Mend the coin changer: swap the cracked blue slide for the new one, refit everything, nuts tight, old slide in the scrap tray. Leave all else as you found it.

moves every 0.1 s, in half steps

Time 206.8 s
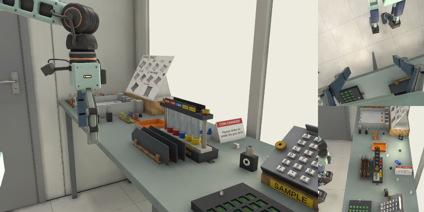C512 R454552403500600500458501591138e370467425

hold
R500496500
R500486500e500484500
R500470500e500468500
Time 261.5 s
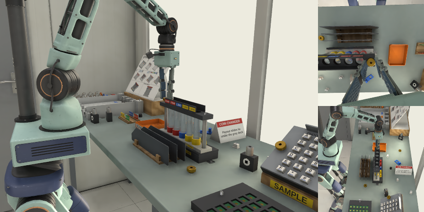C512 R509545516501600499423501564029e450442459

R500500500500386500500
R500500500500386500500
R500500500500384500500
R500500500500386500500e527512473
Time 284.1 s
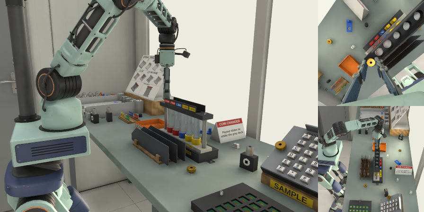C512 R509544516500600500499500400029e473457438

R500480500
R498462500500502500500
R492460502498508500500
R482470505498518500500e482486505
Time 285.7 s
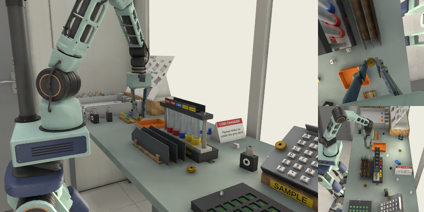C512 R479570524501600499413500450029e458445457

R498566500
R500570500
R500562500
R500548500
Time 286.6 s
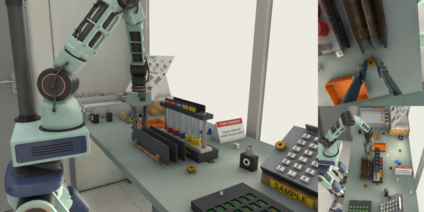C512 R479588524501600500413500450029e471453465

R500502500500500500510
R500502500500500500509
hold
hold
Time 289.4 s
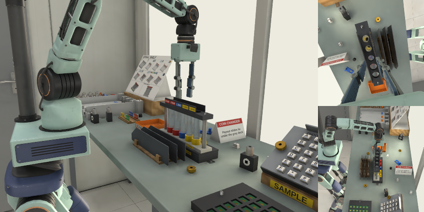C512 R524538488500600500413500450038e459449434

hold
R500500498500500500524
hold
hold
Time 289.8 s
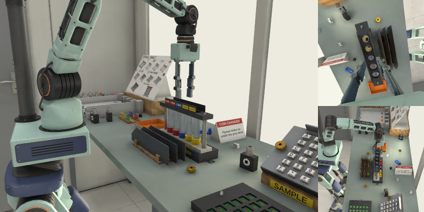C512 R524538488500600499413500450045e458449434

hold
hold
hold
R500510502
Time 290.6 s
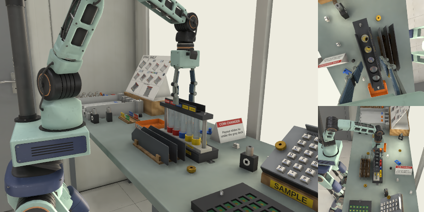C512 R524546488500600499413500450062e461450434

R500530500
R500518500
R500508500
hold
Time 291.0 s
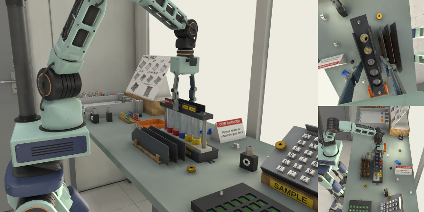C512 R524550488500600499413500450062e463451433

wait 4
R500498500
hold
hold
hold
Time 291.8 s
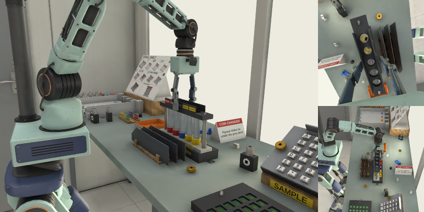C512 R524550488500600499413500450062e462451433

R500500500500500500460
R500500500500500500460
R500500500500500500460
R500500500500500500460
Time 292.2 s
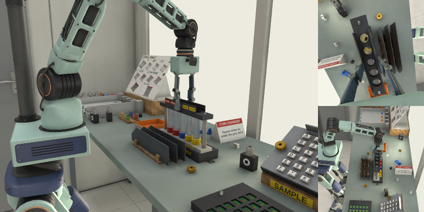C512 R524550488500600499413500450047e462451433

R500500500500500500490
R500500500500500500490
R500494500500500500490
R500480500
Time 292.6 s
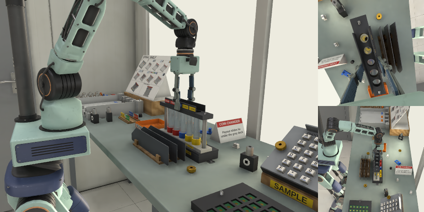C512 R524549488500600499413500450047e462451433

R500466500
R500458500e488494498
R498458492
R495464482
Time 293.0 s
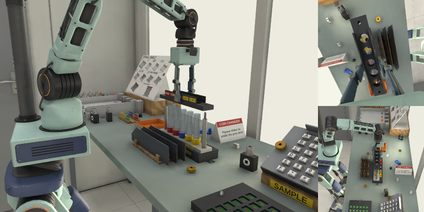C512 R524540487500600499413500450047e459449433

R485476464
R476494443
R470510425
R468524417
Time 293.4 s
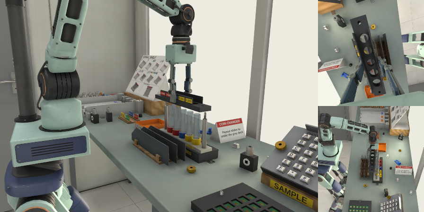C512 R519540473501600500413500450047e449446430

R466534415
R464538413
R466538413
R466538415
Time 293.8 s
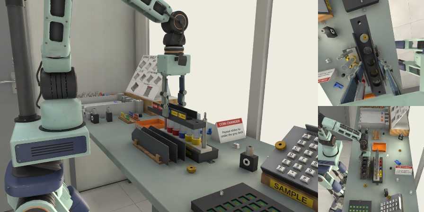C512 R511549454500600500413500450047e438444423

R466538415
R466538413e465510463
R468538419
R470538427
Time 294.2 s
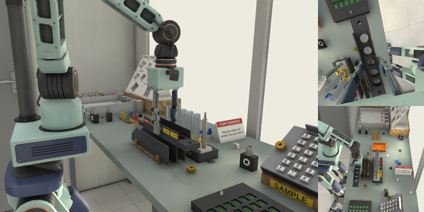C512 R504558436500600500413500450047e430446415

R476540441
R483546458
R489558470
R493576480
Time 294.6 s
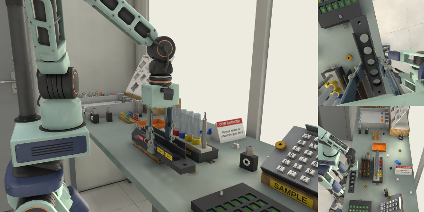C512 R500571427499600500413499450047e430450410

R494582488
R496578494
R498562496e537526477
R498540498
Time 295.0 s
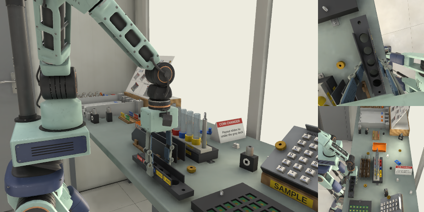C512 R499586425499600499413499450047e439456404

R498522500
R500510500
R500504500
R500502500
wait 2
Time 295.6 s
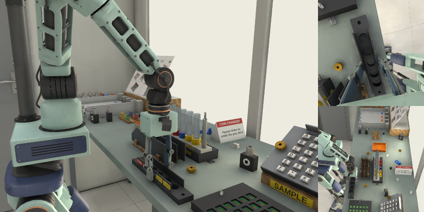C512 R499589425500600499413499450047e441457403

R500502500500502500511
hold
hold
hold
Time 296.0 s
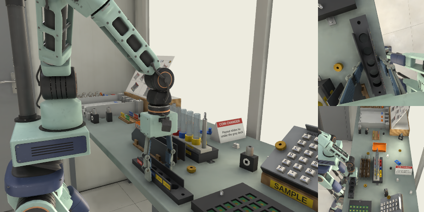C512 R499589425500600499413499451058e441457403

R500492500
R500476500
R500460500
R500450500
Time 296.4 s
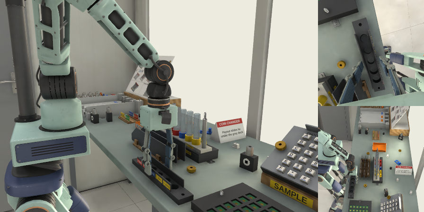C512 R499582425500600499413499451058e438455405

R506446506
R514446516
R525446531
R539444547
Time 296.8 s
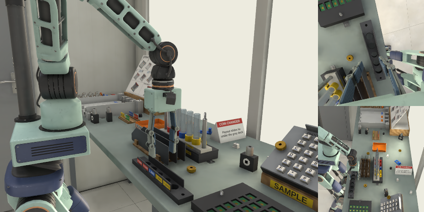C512 R503570430500600499413499451058e434450410

R546440559e523494519
R550438563
R550438563
R552438563
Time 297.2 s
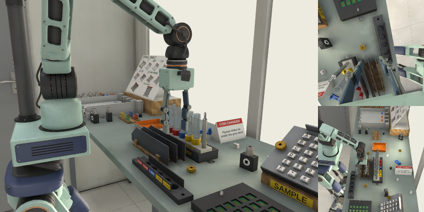C512 R514556444500600499413499451058e440449415

R552438565
R550440563
R546450557
R543466553
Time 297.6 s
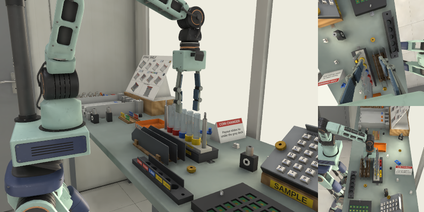C512 R525544458500600499413499451058e449449421

R539484549
R539502549
R537518545
R527530533e542524503
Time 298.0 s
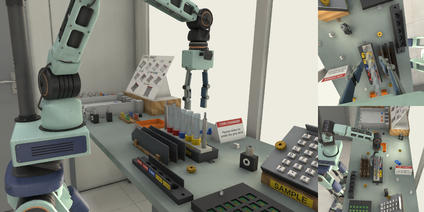C512 R533545468499600499413499451058e460453425

R515540518
R506546506
R500542502
R500532500
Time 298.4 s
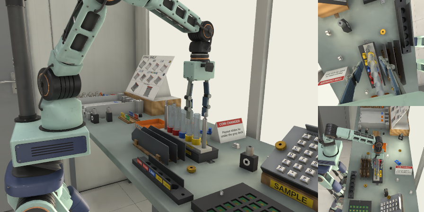C512 R535555470500600499413499451058e465457424

R500520500
R500508500
hold
R500500500
hold
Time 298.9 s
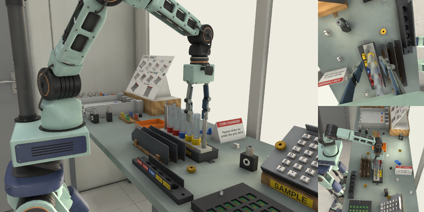C512 R535556470500600499413500451058e466457424

R500500500500500500463
hold
hold
hold
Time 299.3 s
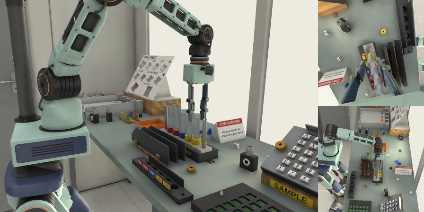C512 R535556470500600499413500451033e466457424

hold
hold
R500488500
R500468500500500500495
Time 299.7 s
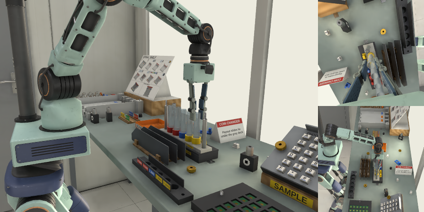C512 R535554470500600499413500451025e466457424

R504456502
R514458506
R530472517
R547486525
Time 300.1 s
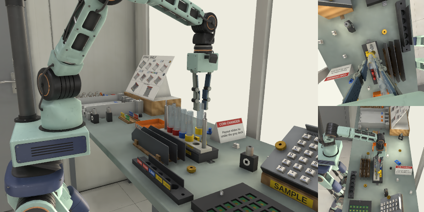C512 R539546472500600499413500451025e466456426

R557500526
R553508520e550534511
R548522509
R546544503
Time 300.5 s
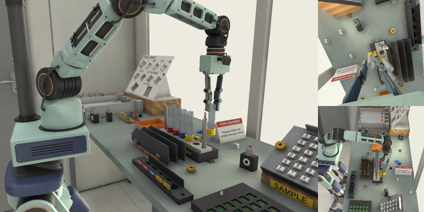C512 R551550476499600499413499451025e477464430

R544562501
R538568501
R524558501
R510538500
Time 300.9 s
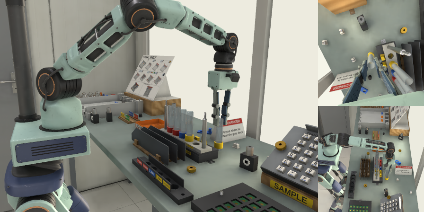C512 R558563476499600499413499451025e486472431

R500522498
R498512498
R500508500
hold
hold
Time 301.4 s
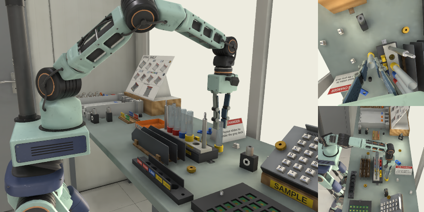C512 R558566476500600499413500451025e486473431

R500502500500498500519
hold
hold
hold
